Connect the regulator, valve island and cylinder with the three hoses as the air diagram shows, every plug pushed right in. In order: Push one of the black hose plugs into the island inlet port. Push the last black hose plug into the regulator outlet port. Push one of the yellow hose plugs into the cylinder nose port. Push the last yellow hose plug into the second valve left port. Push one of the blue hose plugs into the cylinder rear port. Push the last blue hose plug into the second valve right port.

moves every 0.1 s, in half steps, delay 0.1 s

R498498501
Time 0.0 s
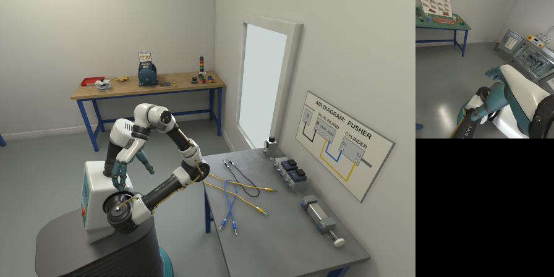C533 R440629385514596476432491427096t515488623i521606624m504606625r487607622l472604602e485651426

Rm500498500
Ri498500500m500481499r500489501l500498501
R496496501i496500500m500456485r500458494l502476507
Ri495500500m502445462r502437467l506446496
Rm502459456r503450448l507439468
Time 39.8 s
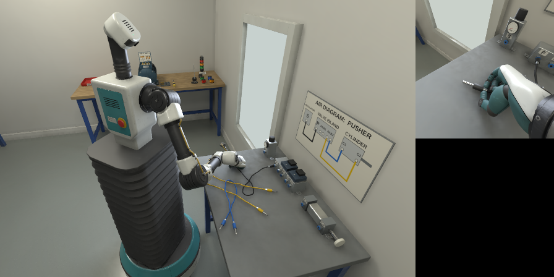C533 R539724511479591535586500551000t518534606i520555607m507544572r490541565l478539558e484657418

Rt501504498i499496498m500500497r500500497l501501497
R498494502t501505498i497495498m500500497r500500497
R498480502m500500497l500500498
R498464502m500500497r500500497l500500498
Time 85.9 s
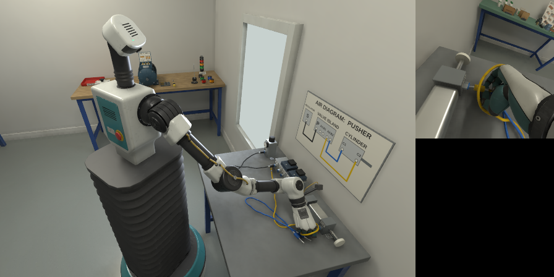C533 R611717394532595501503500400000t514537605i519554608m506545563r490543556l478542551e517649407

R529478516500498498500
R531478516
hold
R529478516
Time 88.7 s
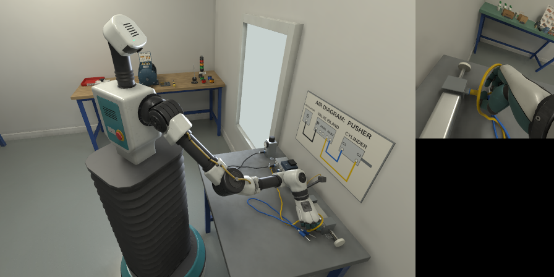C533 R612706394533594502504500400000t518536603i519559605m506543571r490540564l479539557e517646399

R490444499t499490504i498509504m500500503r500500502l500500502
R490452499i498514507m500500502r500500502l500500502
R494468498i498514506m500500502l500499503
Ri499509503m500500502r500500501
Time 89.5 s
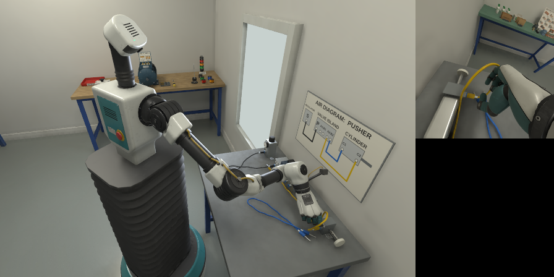C533 R610696394533594502504501400013t517529606i517569609m506543574r490540566l479539559e518639389

R495484508i500500499
R491474521i500500499
R486466533i500499499
R483462541498498500500
R471462548498496500500
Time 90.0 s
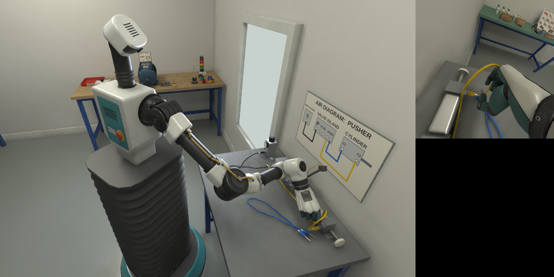C533 R609693398533594502504501400011t518529606i517567608m506543574r490540566l479539559e518638389

R459466555496494500500i499500500
R448476557496492500500i500499500
R440484560496490500500
R438486560496488500500
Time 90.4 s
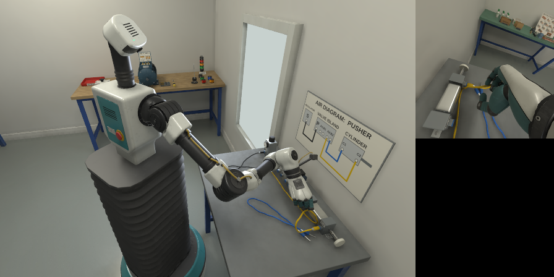C533 R603687408533594501507499400011t517529606i517566608m506543574r490540566l479539559e517639388

R440488558496488500500i500499500
R447488549498490500500
R458492539498492500500
R475494524
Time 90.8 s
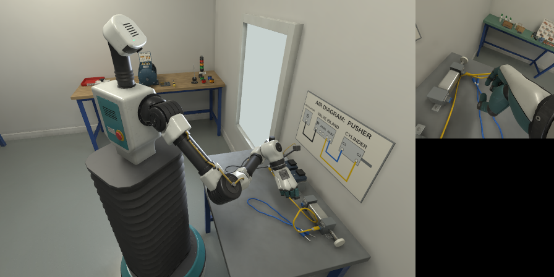C533 R591685419533594501515496401011t517529606i517565608m506543574r490540566l479539559e512645389

R489496513
hold
hold
hold
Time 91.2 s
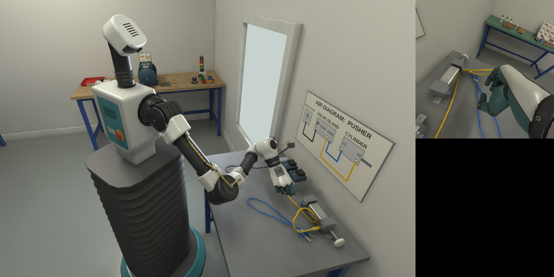C533 R588685422533594501517496402011t517529606i517565608m506543574r490540566l479539559e511647391

hold
hold
R500498502
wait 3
R500502506496492498500
R503508510494482496500t500505498i501495498m500500499r500500499l500500499
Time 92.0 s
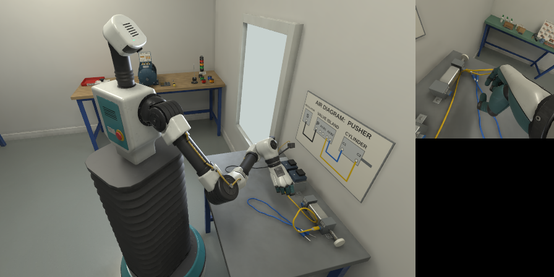C533 R589685422533594501517496402011t517529606i517565608m506543574r490540566l479539559e511647391

R505516514490474495500t500503500i500497500m500501500r500501500l500500501
R507518514488468493500t501507497i501493497m500501499r500500499l500500499
R509520515486466493500t500500501i500500501m500500501r500500501l500500501
R509520515485464491500t501504498i501495498m500500499r500500499l500501499
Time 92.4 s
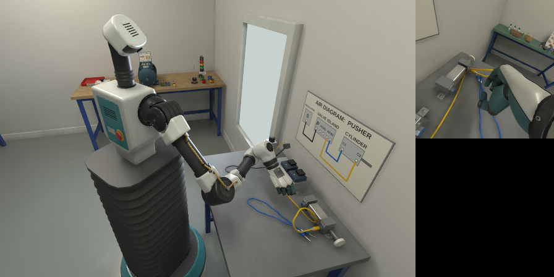C533 R590688425536593501532489406005t518533605i518561607m506544574r490540566l479539559e507651392

R509520517488464493500t499497502i499503502m500500501r500500501l500500501
R509522517488464493500
R511520517486464493500
R511520517486464495500t500499500i500501500
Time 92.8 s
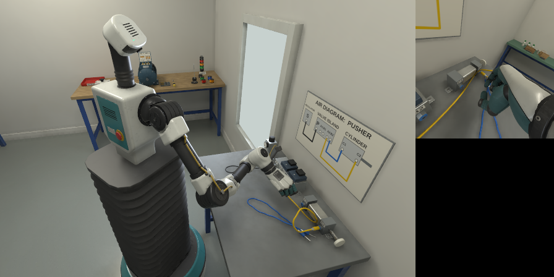C533 R593692428540592502553478418005t517533606i518562608m506544574r490540566l478539560e502654391

R509520517486466495500
R509520517486466495500
R511522517484464497500
R511520517484464499500
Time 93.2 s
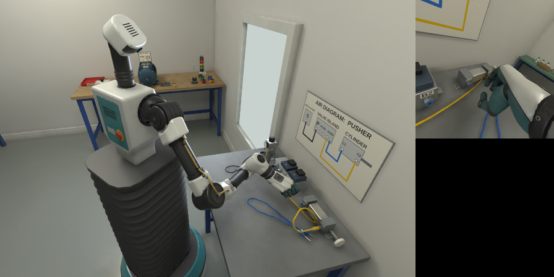C533 R595697431542591502570469436006t517532606i518562608m506544575r490540566l478539560e498656391

R511520517484464503500
R511520517484466505500
R513518517484466507500
R513516517483468509500
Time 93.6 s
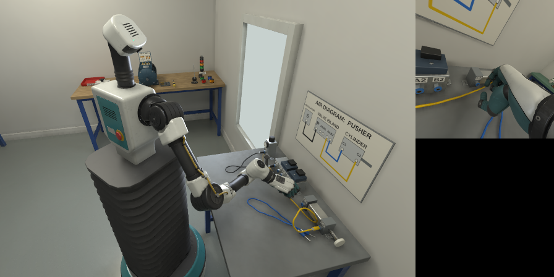C533 R598702434540592502584464459006t517532606i518562608m506544575r490540566l478539560e498656390

R513516517483468513500
R511516517481468515500
R511516517483468517500
R511514517483468517500
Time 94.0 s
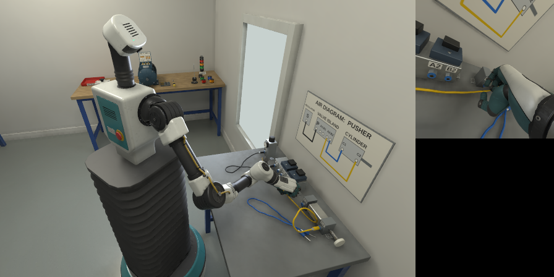C533 R600706437532595498593469483006t517532606i518562608m506544575r490540566l478539560e500655391

R513516515483470519500
R513514515483472521500
R511514515485472521500
R509510513487476519500
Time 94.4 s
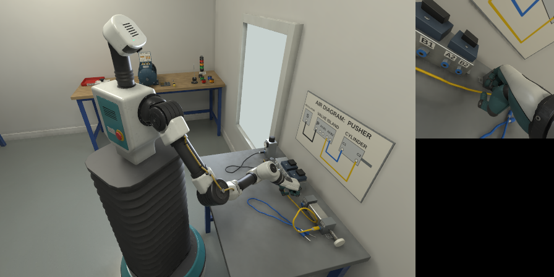C533 R603710440519598493598481506006t517532606i518562608m506544575r490540566l478539560e504655395

R505508510491480517500
R505504508493486512500
hold
hold
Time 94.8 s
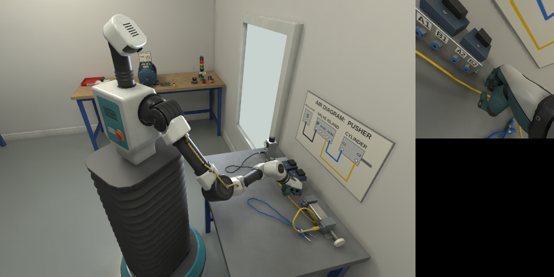C533 R604712441509599488598494521006t517532606i518562608m506544575r490540566l478539560e508654399

hold
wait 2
R502514502
R506532504
R506542504
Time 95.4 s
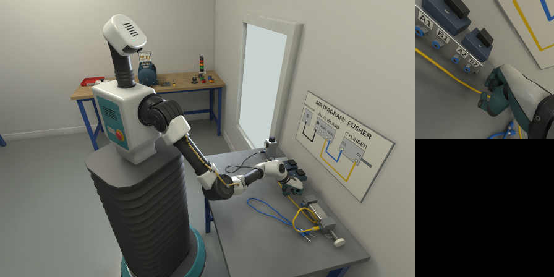C533 R604713442508599488597495522006t517532606i518562608m506544575r490540566l478539560e508654400

R506540502
R502532500
R500524502
R498512500
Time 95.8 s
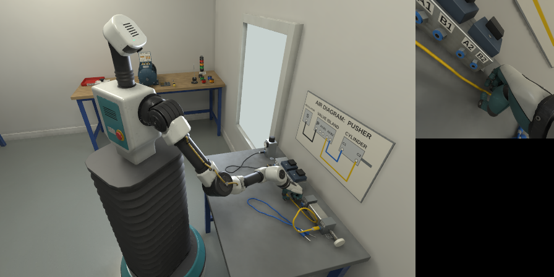C533 R606722442508599488597495522006t517532606i518562608m506544575r490540566l478539560e508657407

hold
hold
Rt500499501
Rt500504501i500496501
hold
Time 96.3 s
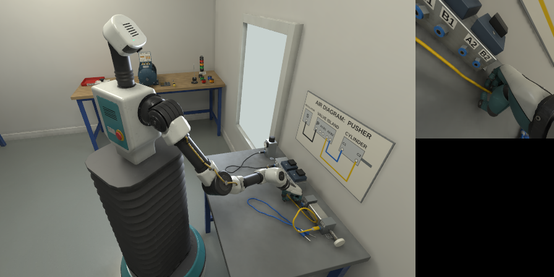C533 R606724442508599488597495522006t517532606i518562607m506544575r490540566l478539560e507657409

Ri500495500
Rt500502500i500495500
Ri501495500
Rt500497500i500495500
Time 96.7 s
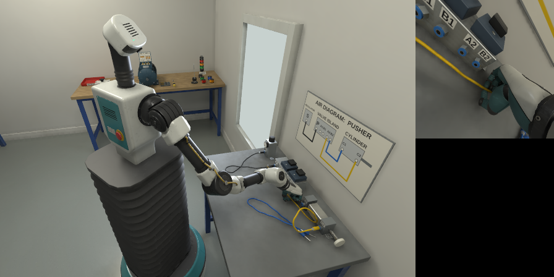C533 R606724442508599488597494522000t517536606i519556608m506544574r490540566l478539560e507657408

Rt500496500i501495500
Ri501495500
Ri501495499
hold
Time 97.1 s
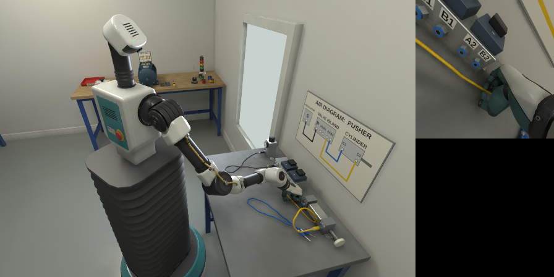C533 R606724442508599488597494522000t518532606i519552608m506544574r490540566l478539560e508657408

Rt500503499i500498499
Rt500508497i501494496m500500497r500500498l501501498
Rt501513494i502489493r500500497
Rt501514493i503487492m500500497r500500497l501501497
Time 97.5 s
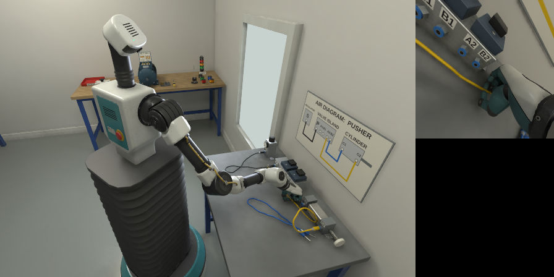C533 R606724442508599488597494522000t518534606i519551607m506544573r490540565l479539559e508657408

Rt501514493i503487491m500500497r500500497
Rm500500497r500500497l500500498
R494494496500502500500m500500497r500500497l500500498
R487488491m500500497r500500497l500500498
